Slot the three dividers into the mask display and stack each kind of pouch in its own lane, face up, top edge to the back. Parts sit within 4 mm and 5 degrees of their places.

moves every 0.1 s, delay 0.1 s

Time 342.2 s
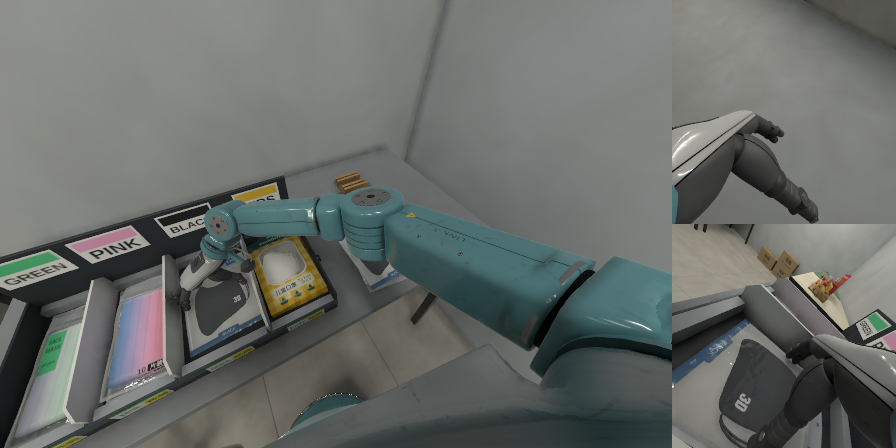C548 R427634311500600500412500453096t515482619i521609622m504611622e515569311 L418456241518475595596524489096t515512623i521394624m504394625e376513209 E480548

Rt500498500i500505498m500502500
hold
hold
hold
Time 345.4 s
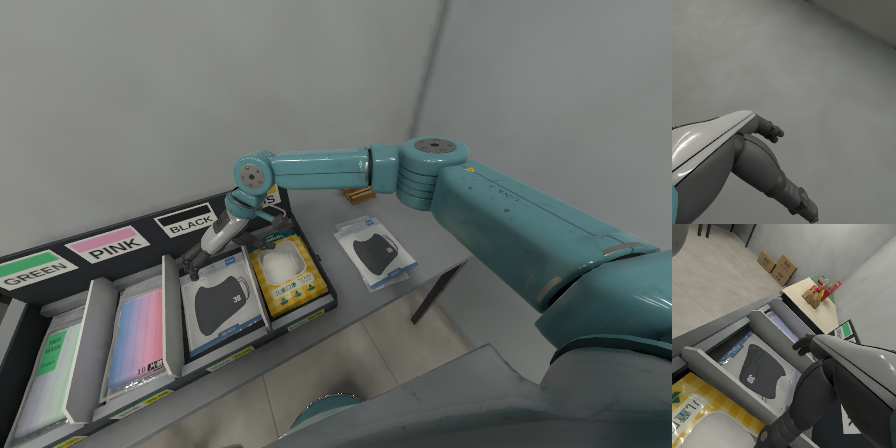C548 R449611319500600500412500453096t515465607i521628608m504629609e536557325 L418456241518475595596524488096t515512623i521394624m504394625e376513209 E480548

R557504522m500501500
R557503522500499500500
R557501522
R556501522e548499494
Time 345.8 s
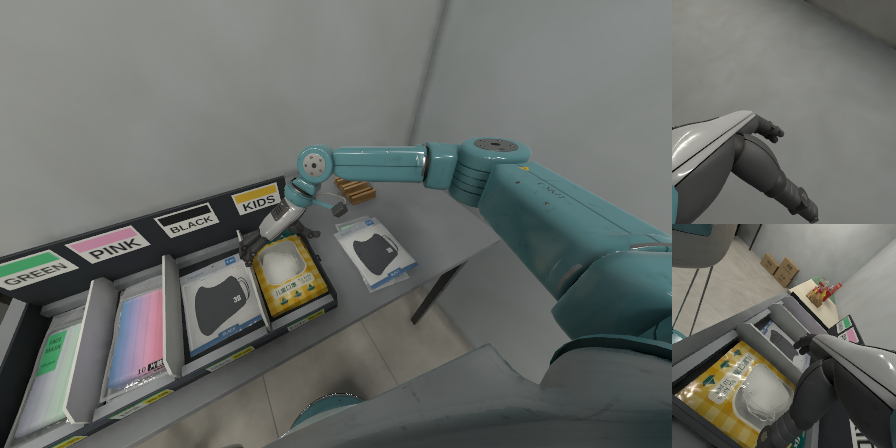C548 R473613329499600500413499452096t516464606i521629607m504630608e560558328 L418456241518475595596524488096t515512623i521394624m504394625e376513209 E480548

R556503522e544497492
R556506522499499500500e540500490
R556510521e537502488
R555514521
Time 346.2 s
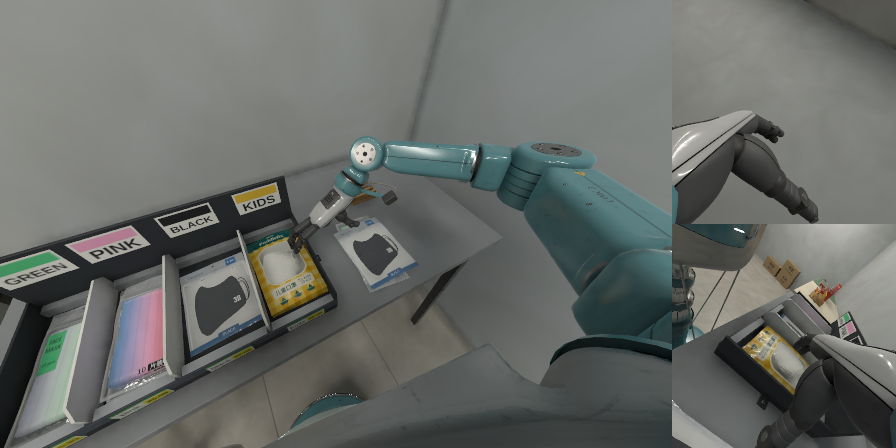C548 R498615339498600499413498451096t516464606i521629607m504630608e579558325 L418456241518475595596524488096t515512623i521394624m504394625e376513209 E480548

R554517521
R550518519
R544518517
R533514513
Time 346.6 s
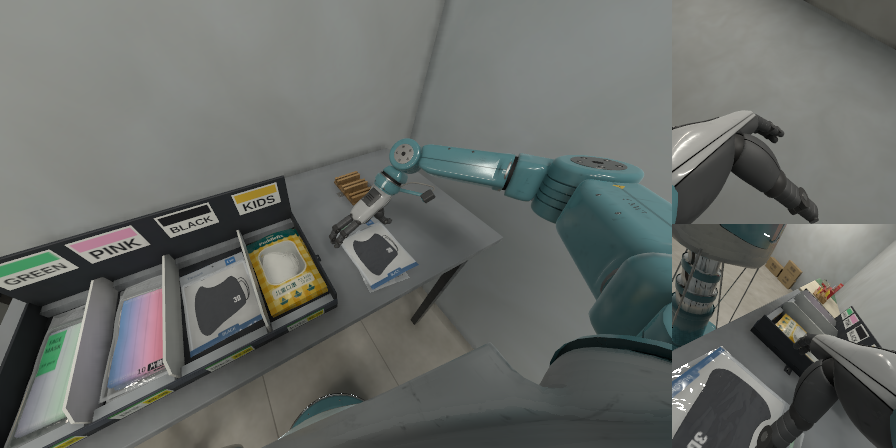C548 R520622347498600499413498451096t516464606i521629607m504630608e592560319 L418456241518475595596524488096t515512623i521394624m504394625e376513209 E480548

R521509508500500500500
R510505504
hold
hold
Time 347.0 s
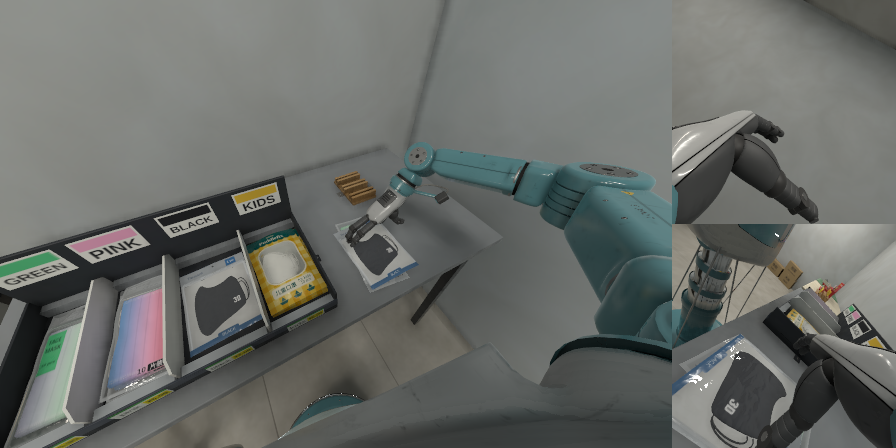C548 R528625351498600499413498451096t516464606i521629607m504630608e595561317 L418456241518475595596524489096t515512623i521394624m504394625e376513209 E480548

hold
Ri504502500m500498504
Ri505504498
Ri504505497m500497504
Ri502505497m500497504
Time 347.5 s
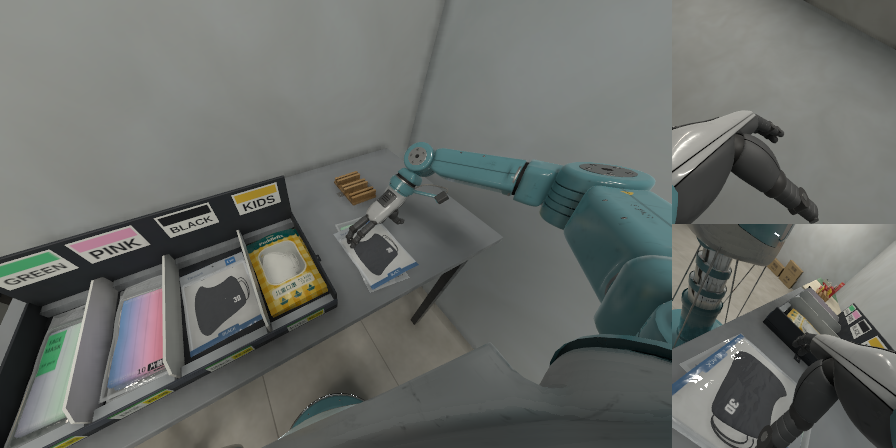C548 R528625351498600499413498451096t516464606i526633605m504628612e595561317 L418456241518475595596524489096t515512623i521394624m504394625e376513209 E480548

Ri500504497
Ri500504497
Ri500503497m500501501
Ri500503498
Ri500502498m500502500
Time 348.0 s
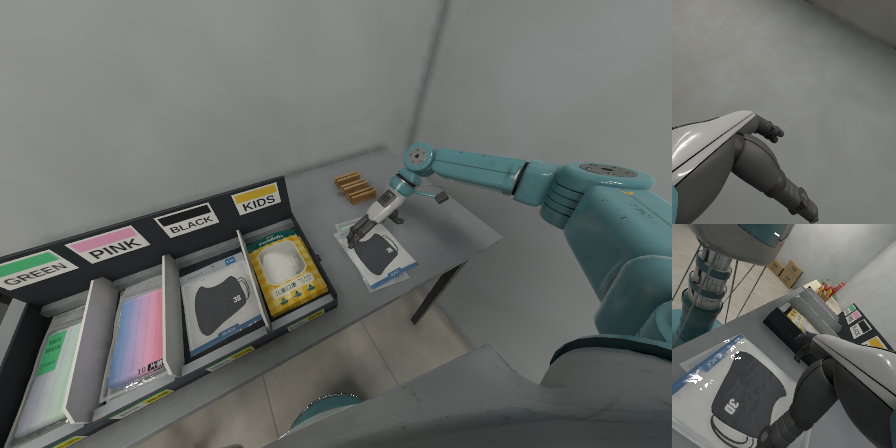C548 R528625351498600499413498451096t516464606i526639600m504628615e595561317 L418456241518475595596524489096t515512623i521394624m504394625e376513209 E480548

Ri500502499m500502500
Ri500502498m500503500
Ri500502498
R500501500i500502498m500503499
R501506500m500503499e498498502
R502512500499499501500m500503499e497502501
R503520501499499503500m500503499
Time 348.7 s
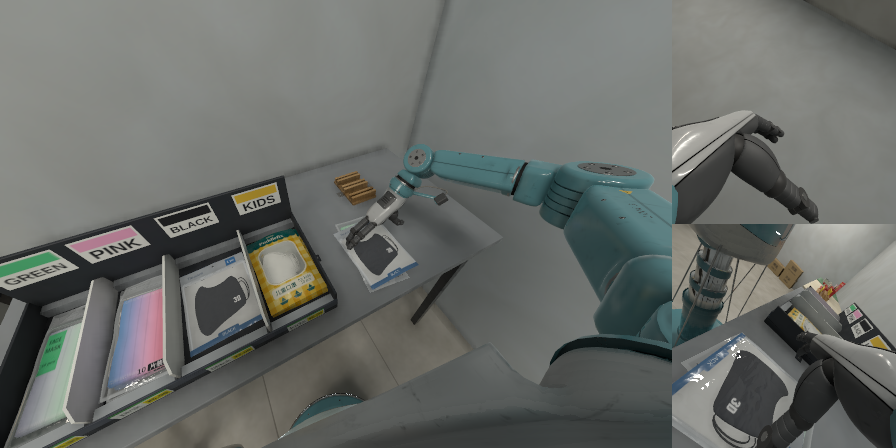C548 R528628351498600499413497450096t516464606i526644597m504634614e595562317 L418456241518475595596524489096t515512623i521394624m504394625e376513209 E480548

R504527501498500503500m500503499
R503527501498500502500m500503499
R502522501m500503499
R501517500500500501500m500503499
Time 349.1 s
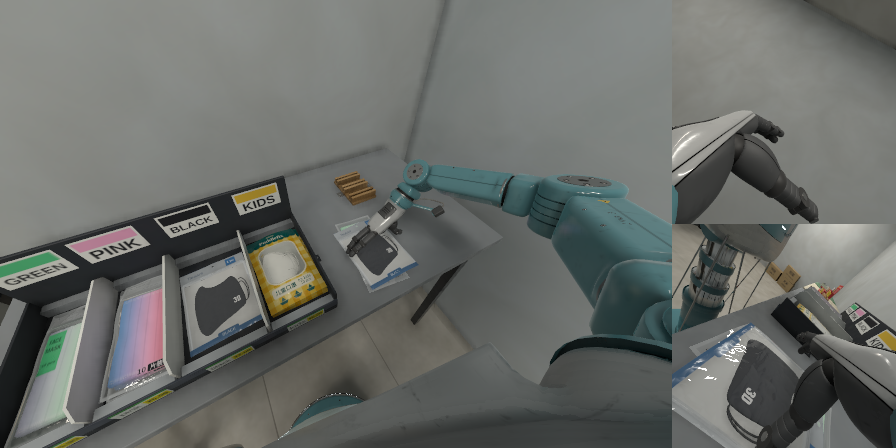C548 R530638351495600496414493450096t516464606i526644597m504637613e593566317 L418456241518476595596524489096t515512623i521394624m504394625e376513209 E480548

R501513500m500503499
R500509500m500503499
R500507500m500503498
Rm500503498
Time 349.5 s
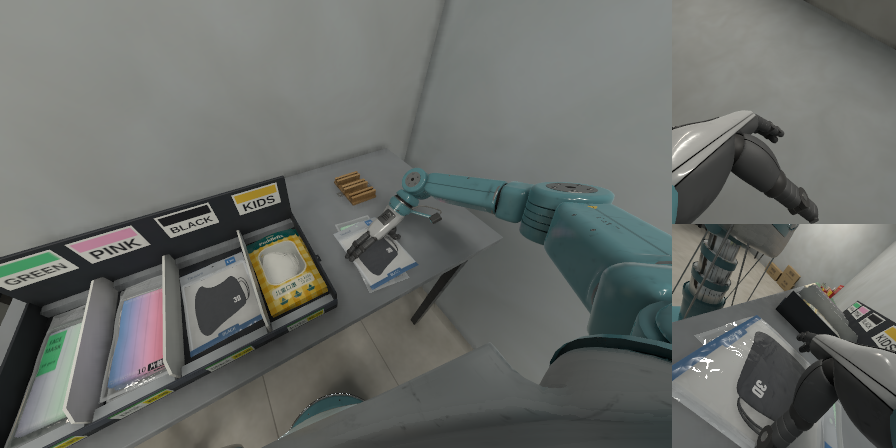C548 R530643351494600496414493450096t516464606i526644597m504642611e591570316 L418456241518475595596524489096t515512623i521394624m504394625e376513209 E480548

Rm500503498
hold
Rm500502499
Rm500502499
Rm500502498
Rm500503498
hold
Rm500502499
hold
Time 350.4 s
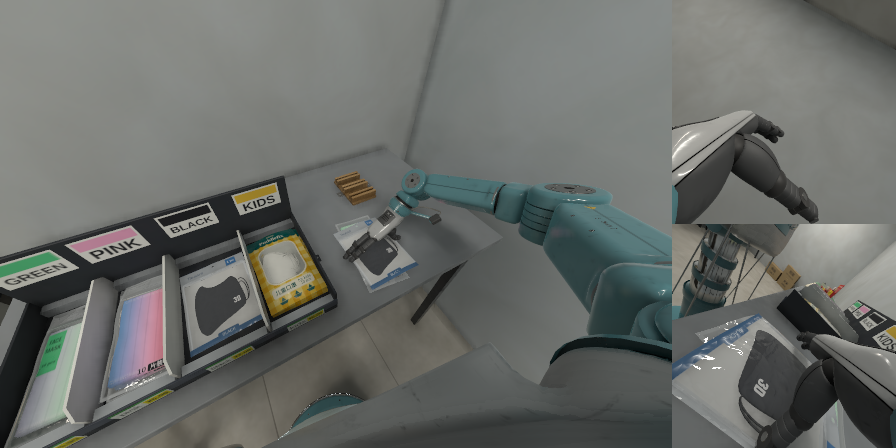C548 R530644351494600496414493450096t516464606i526644597m504649606e591570316 L418456241518475595596524489096t515512623i521394624m504394625e376513209 E480548

hold
R500501500500500501500
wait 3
Rm500495505
Rm500492507
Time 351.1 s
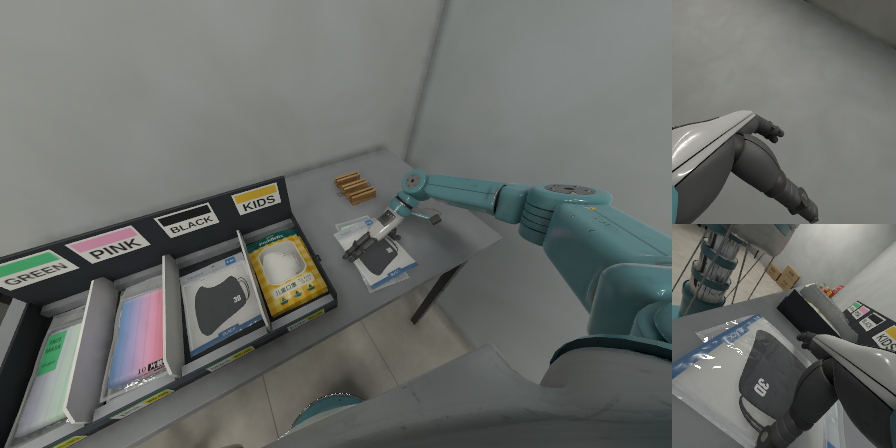C548 R530644351493600496414492450096t516464606i526644597m504649606e591570316 L418456241518475595596524489096t515512623i521394624m504394625e376513209 E480548

Rm500492507
Rm500494504
Rm500496503
Rm500496502
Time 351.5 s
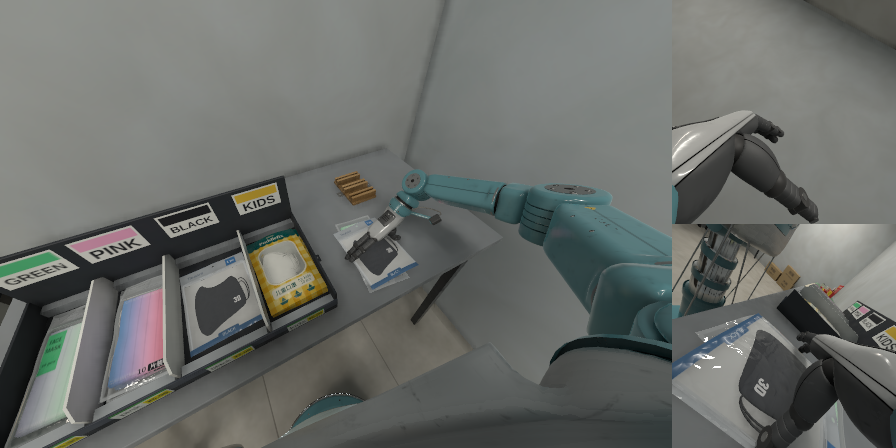C548 R530644351493600496414492450096t516464606i526644597m504640614e591570316 L418456241518475595596524489096t515512623i521394624m504394625e376513209 E480548

Rm500496502
hold
Rm500496502
Rm500496502
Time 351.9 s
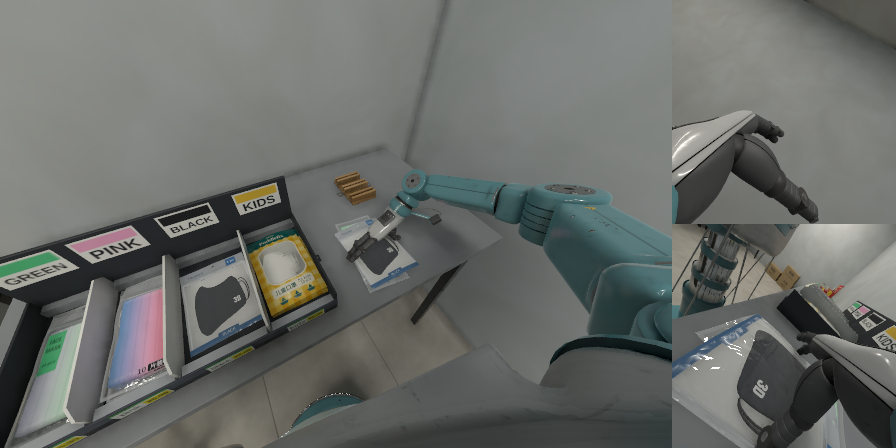C548 R530644351493600496414492450096t516464606i526644597m504635617e591570316 L418456241518475595596524489096t515512623i521394624m504394625e376513209 E480548

hold
hold
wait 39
R500501501500500499500t500503504i495486512m500495493
R499502501501500498500t499501501i495486510m500500491
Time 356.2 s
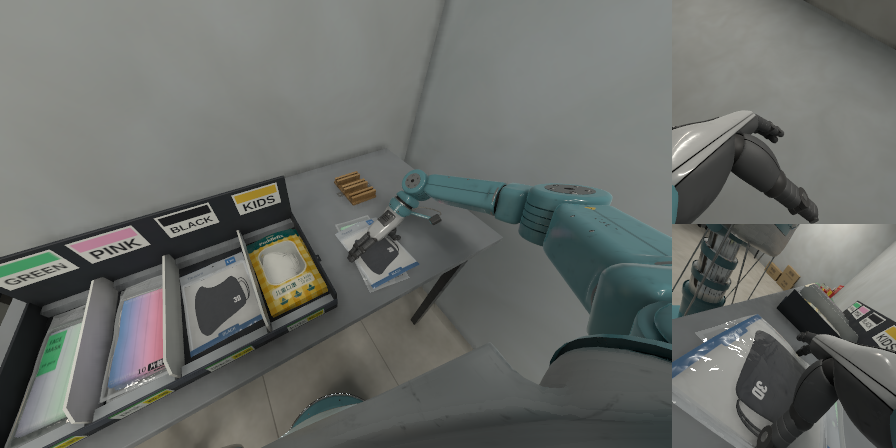C548 R530644351493600496414492450096t516464606i526643597m504632618e590570316 L418456241518475595596524489096t515512623i521394624m504394625e376513209 E480548

R499503501501500498500m500503491
R499503500501500498500m500502494
R500502500m500499498
hold
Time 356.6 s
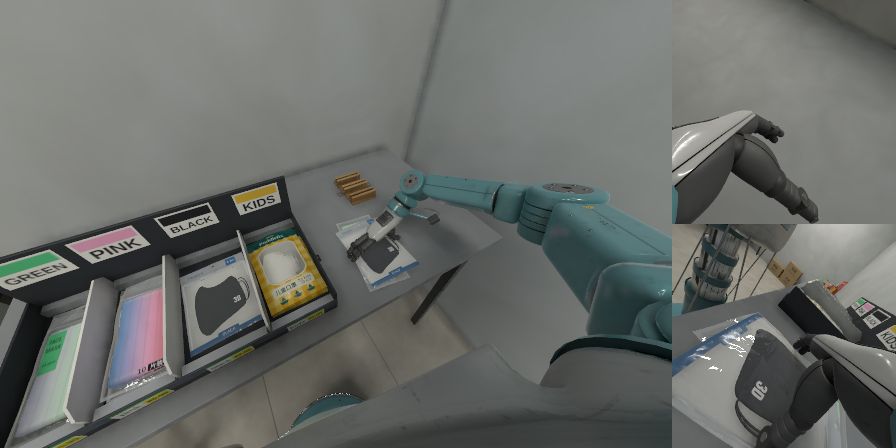C548 R530645352497600498413496450096t516464606i521630607m504631608e590570317 L418456241518475595596524489096t515512623i521394624m504394625e376513209 E480548

hold
R500499500t499503502i500498502m500498502
R500498500t500508507i500492507m500492507
R499496500t500509508i500495505m500496504
R499496500t500505503i500497501m500499500
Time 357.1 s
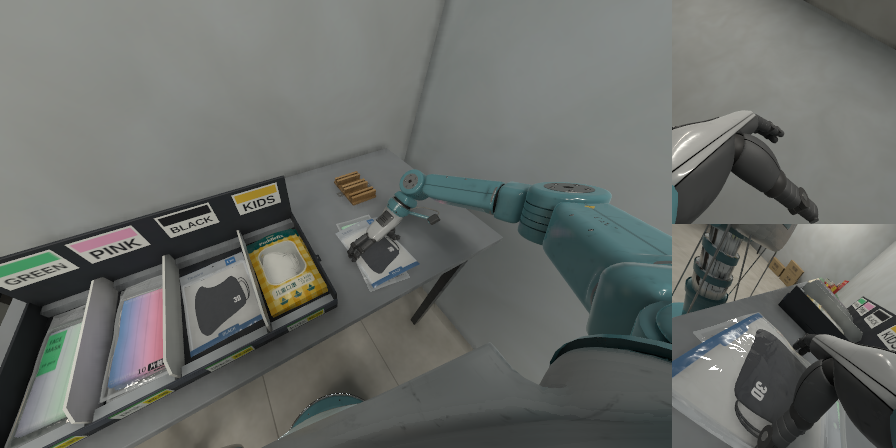C548 R530644352497600498413496450096t515467609i521626611m504626612e591570317 L418456241518475595596524489096t515512623i521394624m504394625e376513209 E480548

R500497500t500509505i499494502m500497500
R500498500t500512507i499492504m500495502
Rt500510506m500496502
R500500500t500507504m500498501
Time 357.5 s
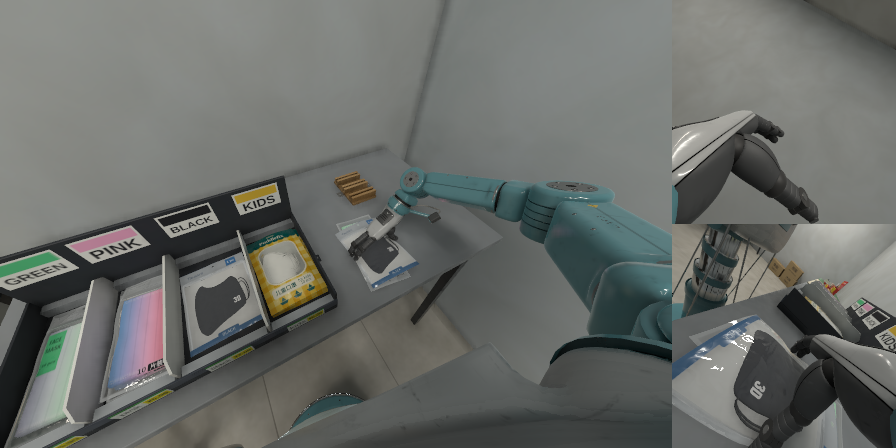C548 R530642352497600498413496450096t515476615i521619614m504622613e591569317 L418456241518475595596524489096t515512623i521394624m504394625e376513209 E480548

Rt500507504i500497502m500498501
Ri500497502
Rt500508503i500496502m500497502
Rt500510503i500495502m500496502
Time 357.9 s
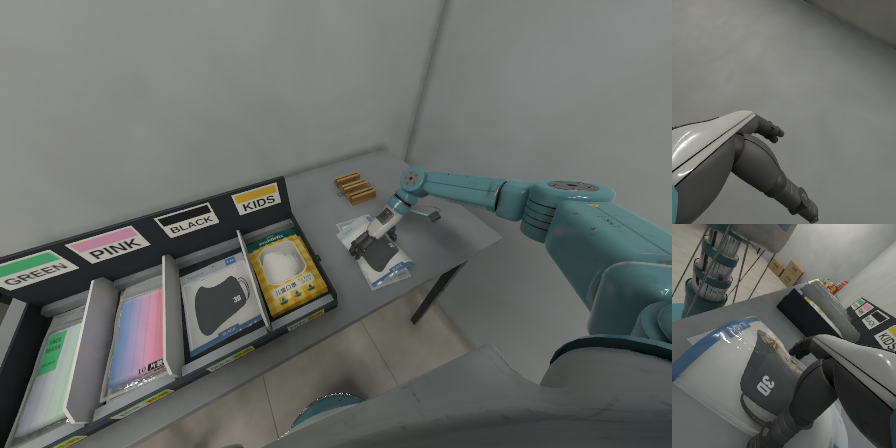C547 R530642352497600498413497450096t515478618i520616616m504620614e591569317 L418456241518475595596524489096t515512623i521394624m504394625e376513209 E480548

Ri500496502m500496502
R500501499499500501500m500498502
R500501499498500503500t500505502i500499501
R500501500498500504500t500502501i500500501
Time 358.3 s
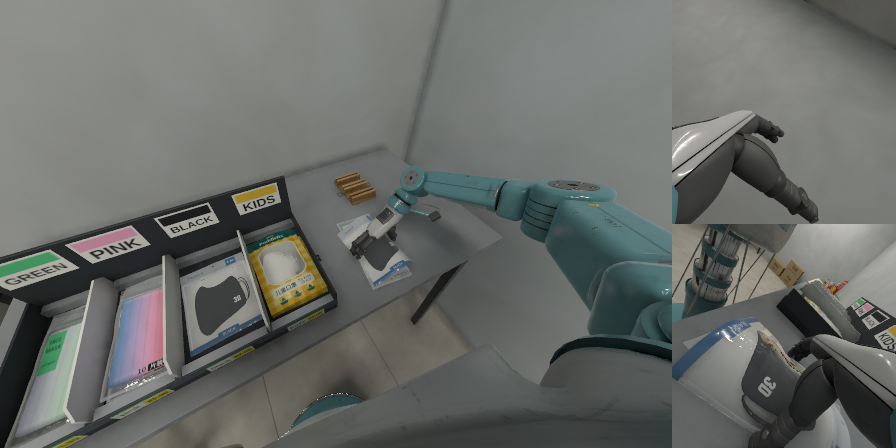C547 R530642352497600498413497450096t515482618i520612618m504616617e591569317 L418456241518475595596524489096t515512623i521394624m504394625e376513209 E480548

R500501500498500504500t500501500i501502500m500500501
Rt499500500
Rt500499500m500500501
Rt500495498i500504498m500502500
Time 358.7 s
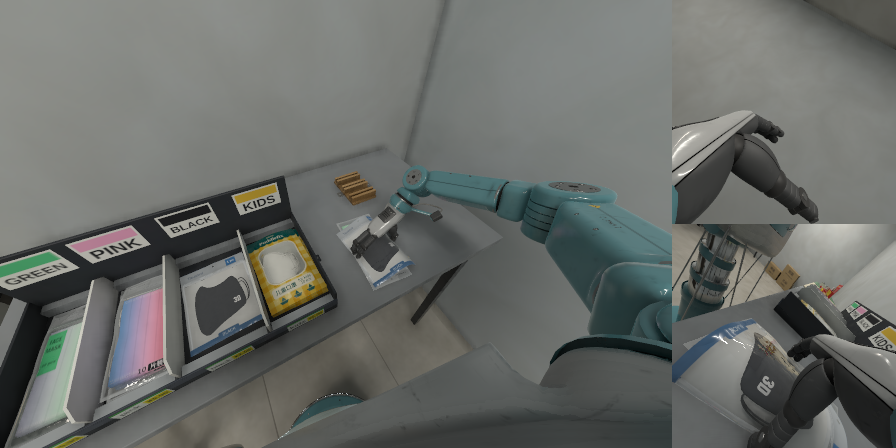C547 R530641352493600496413492451096t516481618i521614618m504617618e591569316 L418456241518475595596524489096t515512623i521394624m504394625e376513209 E480548

Rt504492497i500505498m500503499
R501502500t500494497
R501501500499500501500t498496496
hold
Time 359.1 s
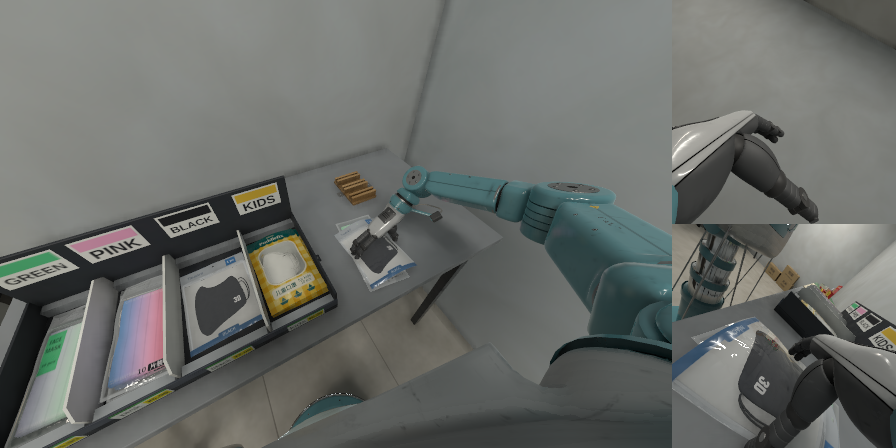C548 R530642352493600496414492450096t517474616i521619616m504619618e591570316 L418456241518475595596524489096t515512623i521394624m504394625e376513209 E480548

hold
R499497500t499496498
R499493499499500501500
R499489499499500502500
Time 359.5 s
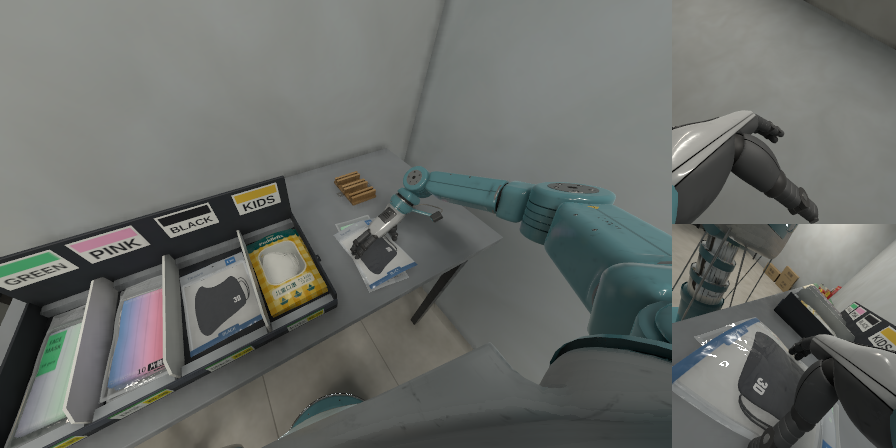C548 R530641352492600496414491451096t514476615i521619616m504620617e591570316 L418456241518475595596524489096t515512623i521394624m504394625e376513209 E480548

R499487499499500503500t501499500
R499489500499500503500t501501501
R499492500499500502500
hold
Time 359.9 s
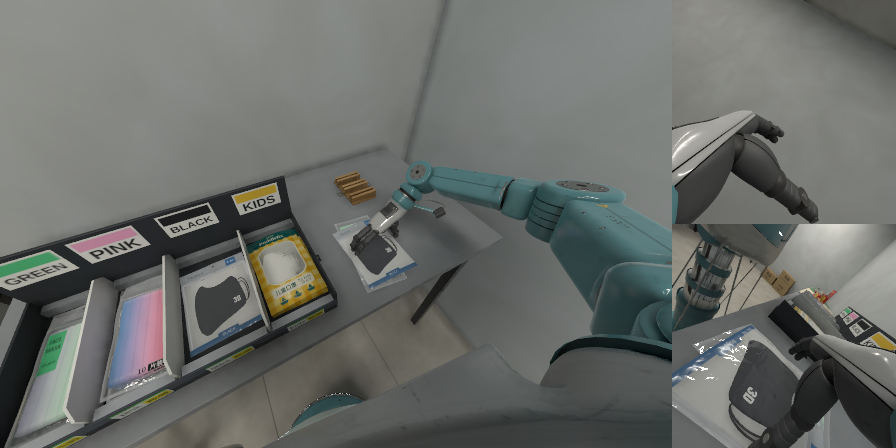C548 R529636351489599494414487451096t515474615i521619616m504620617e593568316 L418456241518475595596524489096t515512623i521394624m504394625e376513209 E480548

hold
R500500500
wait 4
R500500499 B500499502
R502500497500501500500 B500497505
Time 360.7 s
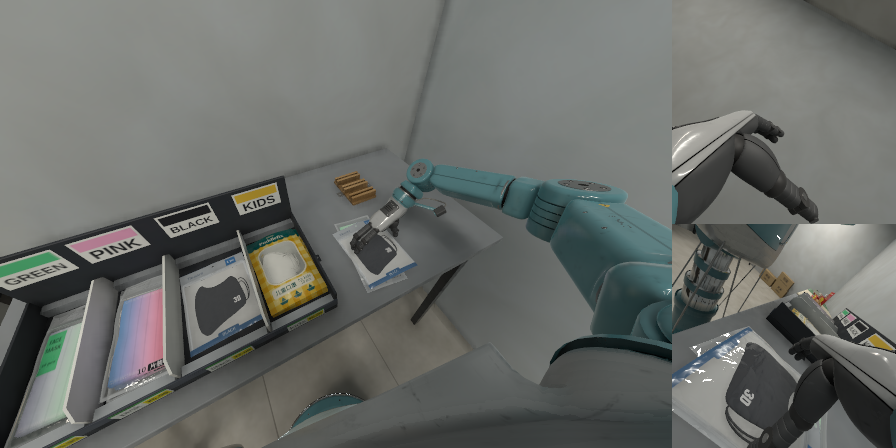C548 R529635351488599493414487451096t515475615i521619616m504620617e593568316 L418456241518475595596524489096t515512623i521394624m504394625e376513209 E480548

R504500495500502500500 B500494509
R506500494500503500500 B500492513
R507500494500504500500 B501490517
R507500493500504500500 B501489519
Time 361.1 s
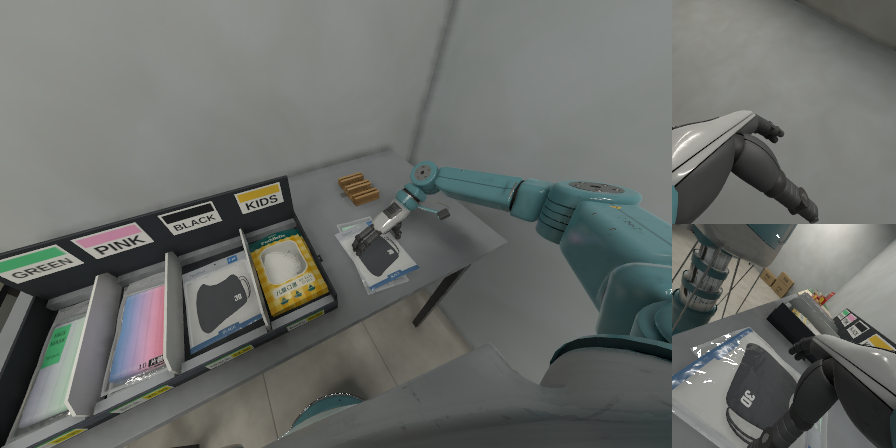C548 R531635349488599494412487454096t515475615i521619616m504620617e596568314 L418456241518475595596524489096t515512623i521394624m504394625e375513210 E480548

R506500492499504500500 B500488520
R507500491499504500500 B500488520
R506500491500504501500 B501489519
R505500493500503500500 B501490516
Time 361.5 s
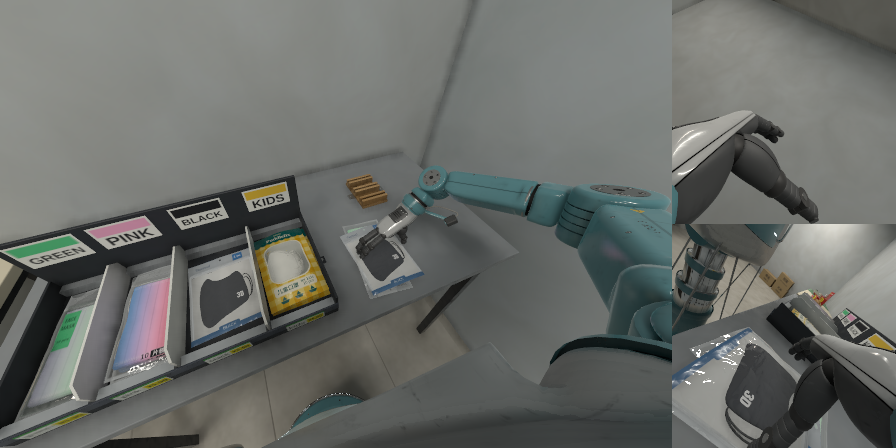C547 R534635346488599494410486459096t515475615i521619616m504620617e601567310 L418456241518475595596524489096t515512623i521394624m504394625e375513210 E480548

R504500495500503500500 B500491514
R504500495 B500494511
R503500496500501500500 B500496506
hold
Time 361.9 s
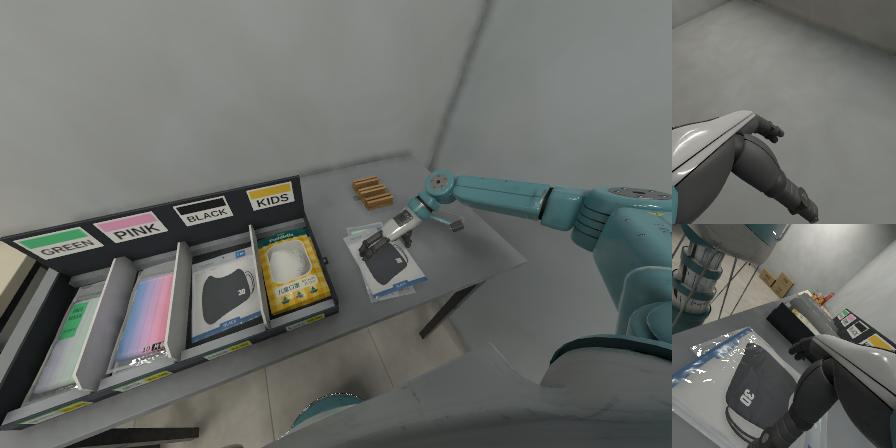C547 R535635343487599495408486463096t515475615i521619616m504620617e605565308 L418456241518475595596524489096t515512623i521394624m504394625e376513209 E480548

hold
hold
hold
hold
hold
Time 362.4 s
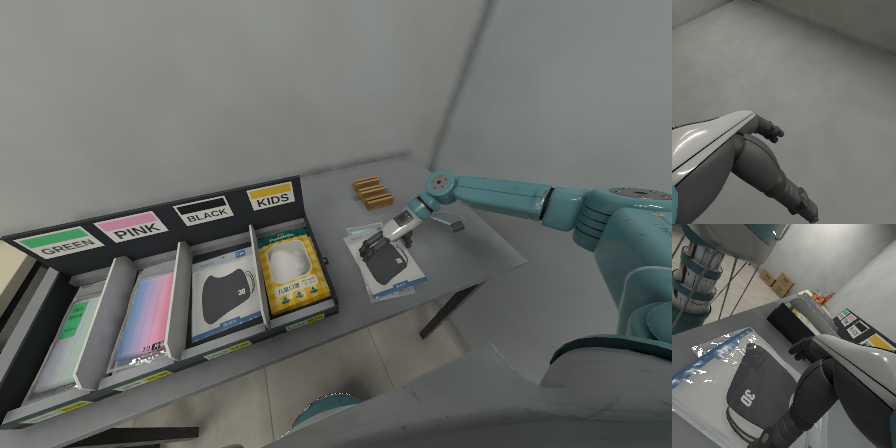C548 R536635343488599495408486463096t515475615i521619616m504620617e605565308 L418456241518475595596524489096t515512623i521394624m504394625e376513209 E480548

R500502500500500501500
R499503500499501502500
R499506501499501503500
R499508501499501503500
R499507501499501503500
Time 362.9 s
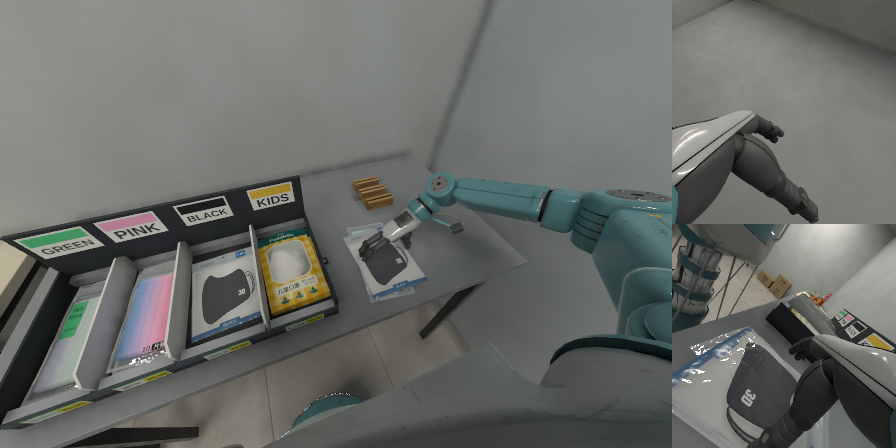C548 R535637343484599494408483464096t515475615i521619616m504620617e605567308 L418456241518475595596524489096t515512623i521394624m504394625e376513209 E480548

R499504501499501502500
R500502500
hold
hold
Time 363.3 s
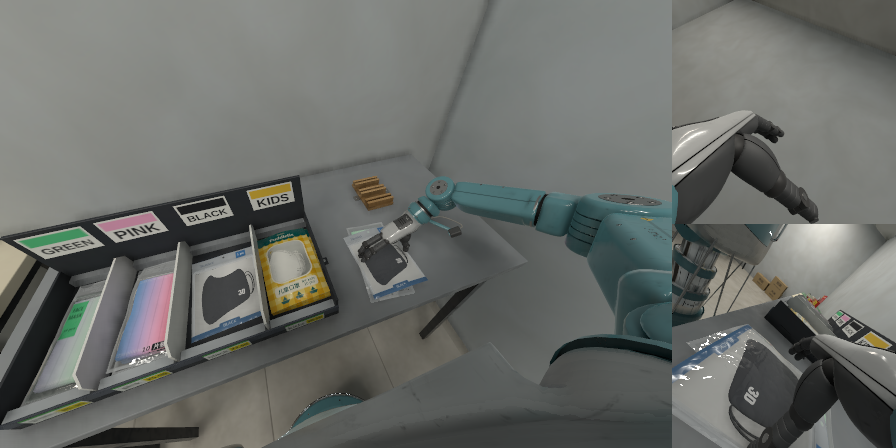C548 R535639343482598493408480465096t515475615i521619616m504620617e604568308 L418456241518475595596524489096t515512623i521394624m504394625e376513209 E480548

R500500500
hold
hold
R500501500
hold
R500501500
R500501500
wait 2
R500501500
hold
R500502500
hold
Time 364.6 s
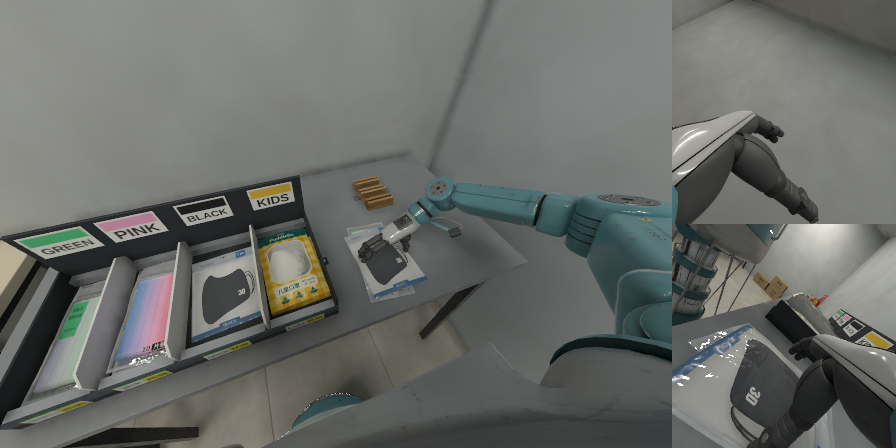C547 R535639343482598493408481465096t516474615i521619616m504620617e604568308 L418456241518475595596524489096t515512623i521394624m504394625e376513209 E480548

R500501500
hold
hold
R500501500
R500502500
hold
hold
R500502500500500501500
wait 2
R504501501
R508501503t499501501
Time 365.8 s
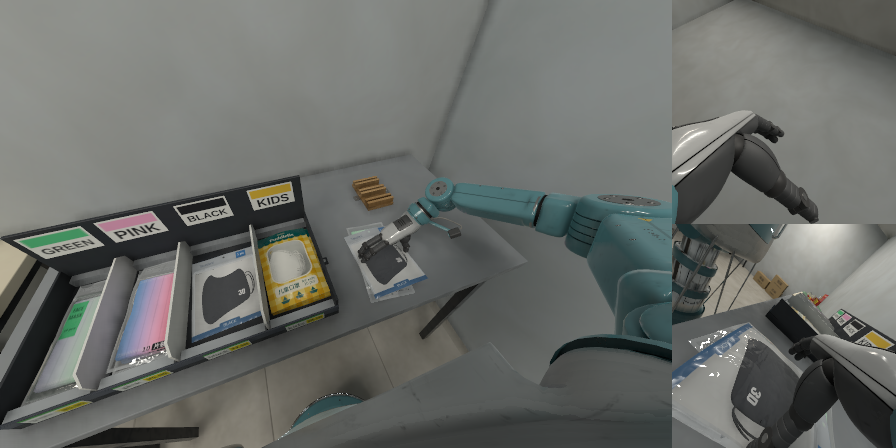C547 R535639344482598494408481465096t516474615i521619616m504620617e604568308 L418456241518475595596524489096t515512623i521394624m504394625e376513209 E480548

R513501505
R517501506
R520501506
R522502507
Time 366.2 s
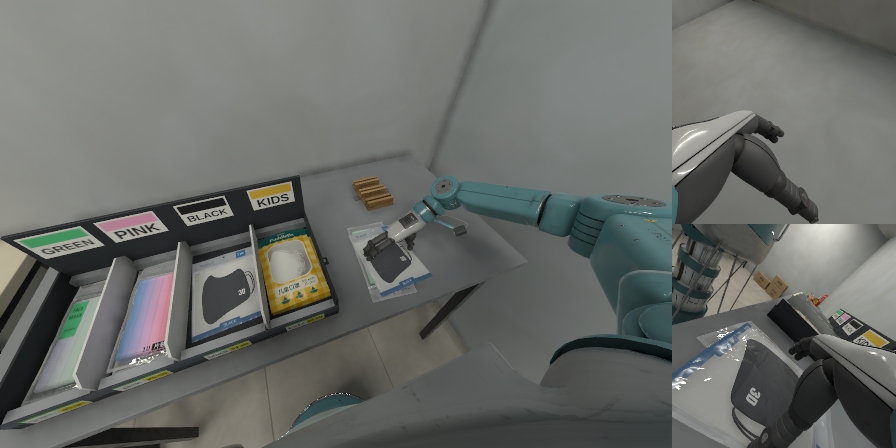C547 R541639346482598494408481465096t515475616i521619616m504620617e606568307 L418456241518475595596524489096t515512623i521394624m504394625e376513209 E480548

R521502507
R518502506t500499500
R511502504
Rt501499499
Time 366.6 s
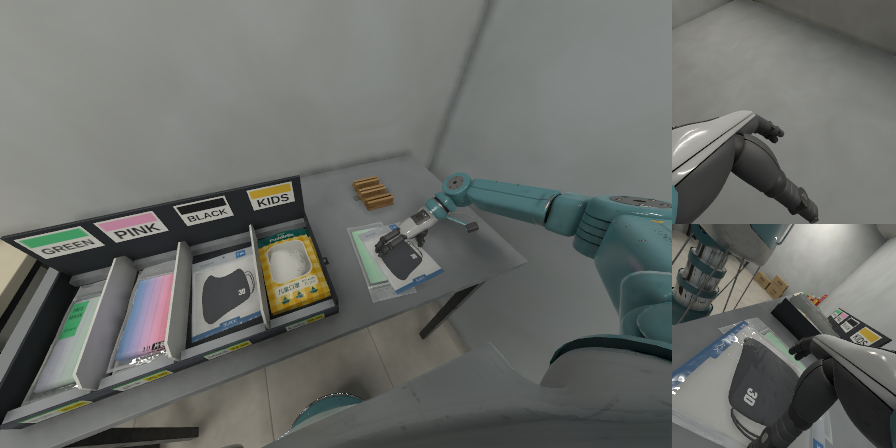C547 R548639348482598494408481465096t514475616i521619616m504620617e606568306 L418456241518475595596524489096t515512623i521394624m504394625e376513209 E480548

hold
hold
hold
R506501501t501501500
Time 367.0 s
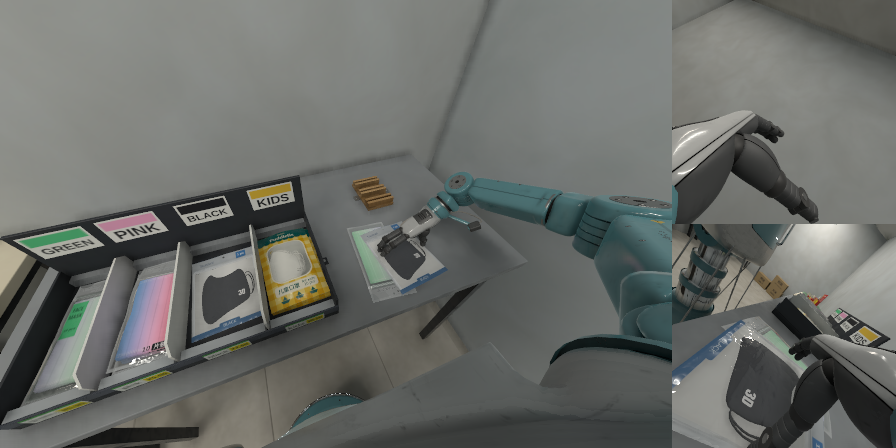C548 R549639349482598494408481465096t515474615i521619616m504620617e606568306 L418456241518475595596524489096t515512623i521394624m504394625e376513209 E480548

R513501503
R519501505
R523501507
R527501508e499498502
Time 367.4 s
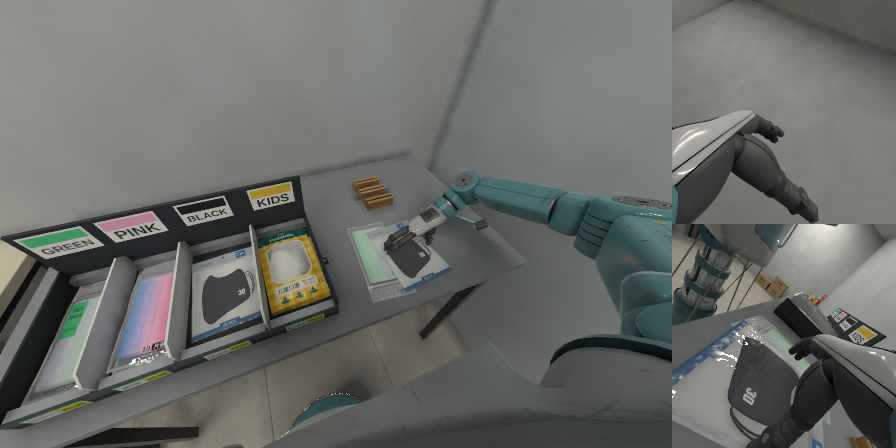C547 R554639351482598493408481465096t516475615i521619616m504620617e607568306 L418456241518475595596524489096t515512623i521394624m504394625e376513209 E480548

R529501508
R530501508
R528501508
R524501507t500499501
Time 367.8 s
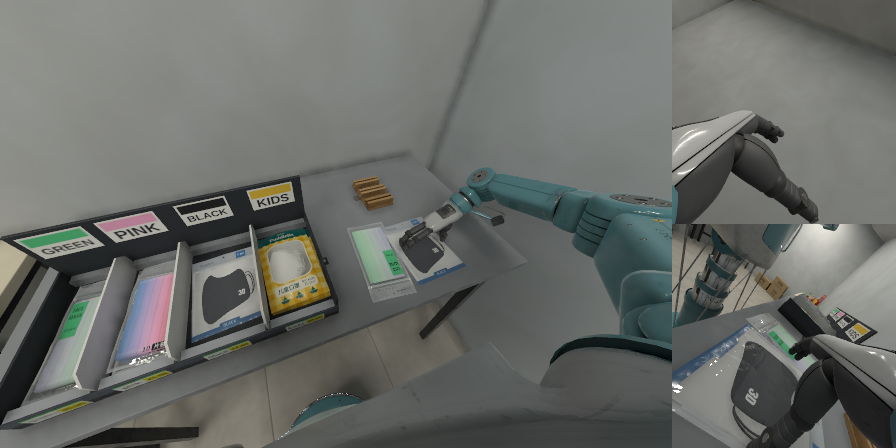C547 R568639355482598493408481465096t516475615i521619616m504620617e606568307 L418456241518475595596524489096t515512623i521394624m504394625e376513209 E480548

R519501506
R511501503
R504502501
hold
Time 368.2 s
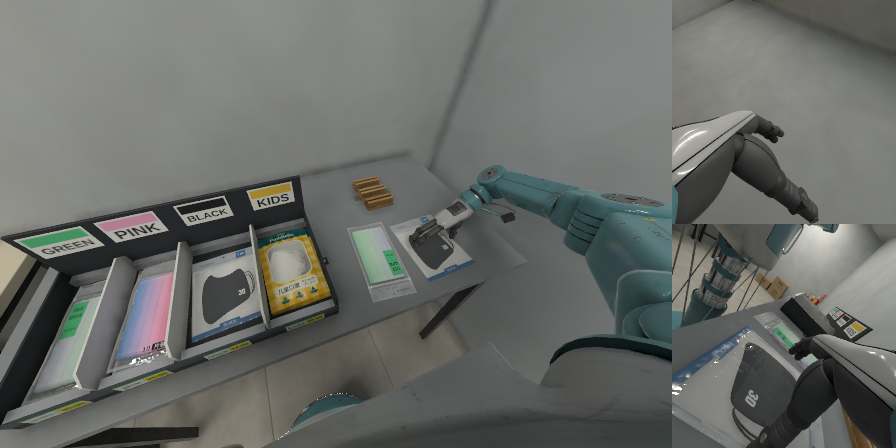C547 R573639356482598493408481465096t515474616i521619616m504620617e604568308 L418456241518475595596524489096t515512623i521394624m504394625e376513209 E480548

hold
R500499499t499499499i500501499m500501499
R500496499t499493494i500507494m500507494
R499491500500499499500t499489490i500511491m500510491
R499486500501498496500t501492492
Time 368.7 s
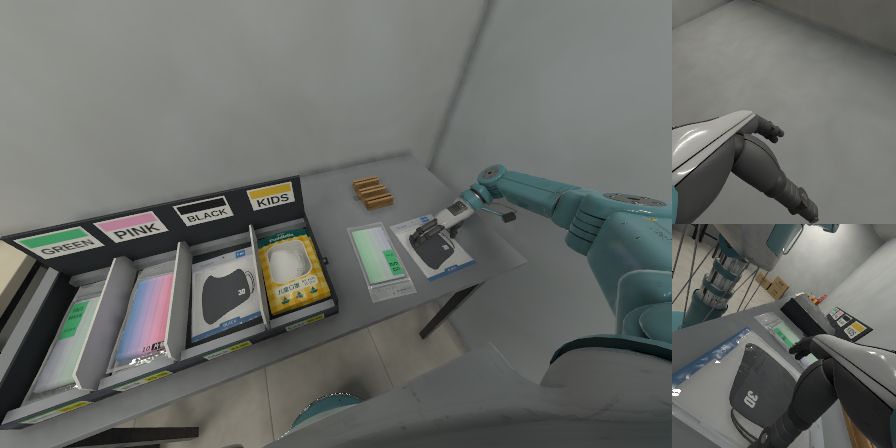C548 R573638356482598493408481465096t514469613i521623613m504624614e605567308 L418456241518475595596524489096t515512623i521394624m504394625e376513209 E480548

R498484499503497493500m500505496
R498484498504496490500
R498487499504497491500
R499492499503498494500
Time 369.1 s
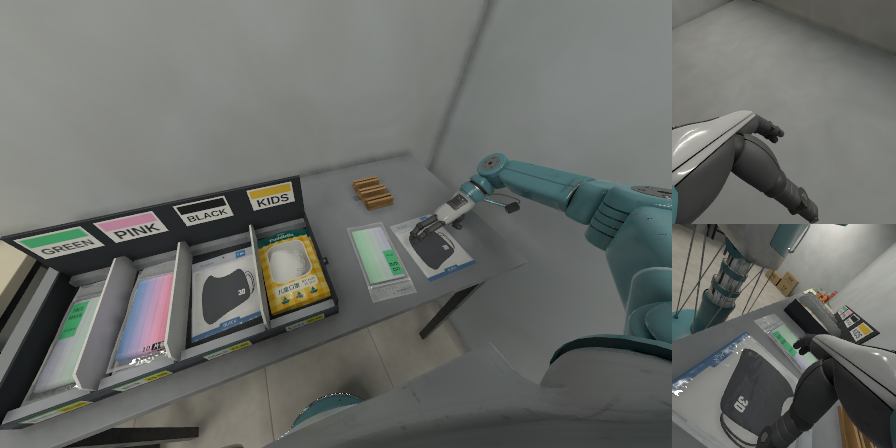C548 R573631356494600497409494460096t515464606i521630607m504630608e610561306 L418456241518475595596524489096t515512623i521394624m504394625e376513209 E480548

R500496500501499497500
hold
R499500500
hold
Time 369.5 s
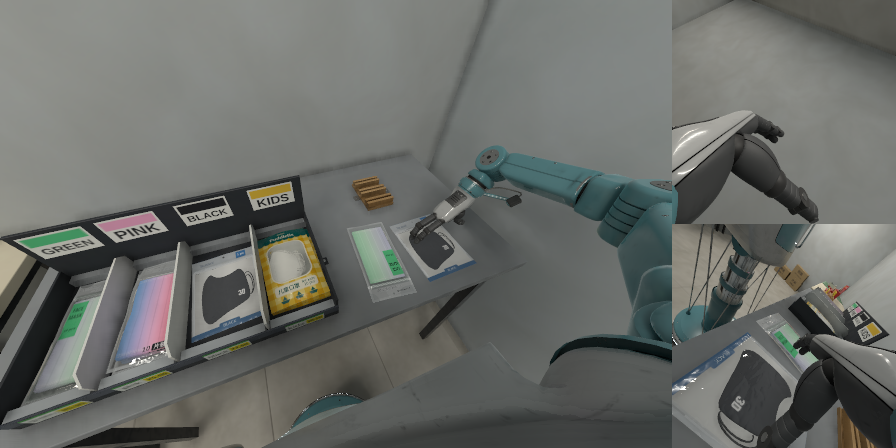C548 R573630356498600499409498459096t515464606i521630607m504630608e610561305 L418456241518475595596524489096t515512623i521394624m504394625e376513209 E480548

Ri503497504m500498504
Ri505506496
Ri504507495m500497504
Ri502507494m500497504
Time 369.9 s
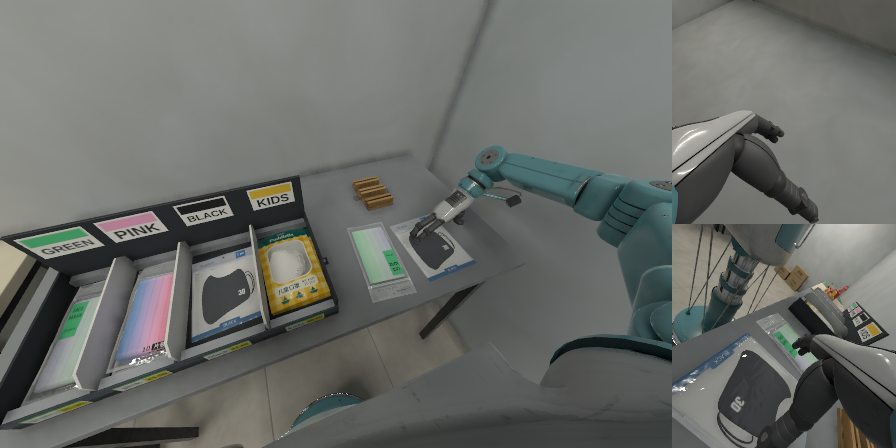C548 R573630356498600499409498459096t515464606i524630608m504629611e610561305 L418456241518475595596524489096t515512623i521394624m504394625e376513209 E480548

Ri501506495
hold
Ri500504497m500501501
Ri500503497
